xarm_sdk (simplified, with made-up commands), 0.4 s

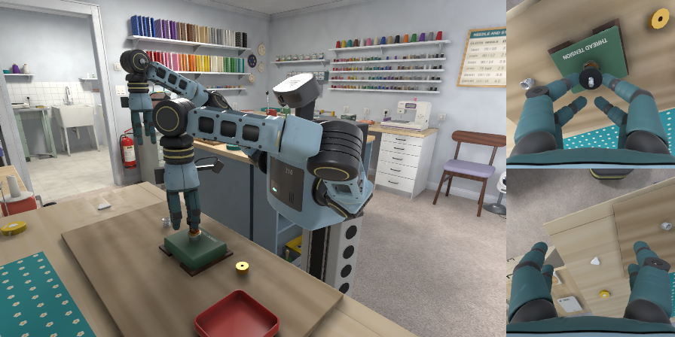R 522 -205 209, 0 0 -100, 0 100 0, 112, tips 19 -66 131, 19 66 131, -19 66 131, -19 -66 131. L 501 183 95, 0 0 -100, 8 100 0, 24, tips 18 20 130, 19 -20 131, -19 -13 128, -19 13 128. Base. Camera 618 721 384, -44 -84 -31, -89 46 1
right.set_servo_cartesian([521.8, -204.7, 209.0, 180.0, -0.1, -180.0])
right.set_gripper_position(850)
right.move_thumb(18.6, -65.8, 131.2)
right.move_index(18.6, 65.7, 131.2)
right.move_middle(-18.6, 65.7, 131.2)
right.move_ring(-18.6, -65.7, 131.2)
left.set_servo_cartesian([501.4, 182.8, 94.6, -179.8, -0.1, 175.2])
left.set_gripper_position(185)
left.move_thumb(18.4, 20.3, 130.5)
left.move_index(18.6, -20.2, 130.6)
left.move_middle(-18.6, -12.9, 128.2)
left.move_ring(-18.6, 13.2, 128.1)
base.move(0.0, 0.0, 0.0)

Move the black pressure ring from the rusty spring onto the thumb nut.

right.set_servo_cartesian([521.8, -204.8, 209.1, 179.9, 0.0, -180.0])
left.set_servo_cartesian([492.3, 198.1, 130.7, -179.8, -0.1, 175.2])
left.set_gripper_position(70)
left.move_thumb(18.4, 11.5, 127.6)
left.move_index(18.6, -6.3, 126.6)
left.move_middle(-18.6, -7.8, 126.8)
left.move_ring(-18.6, 7.9, 126.7)
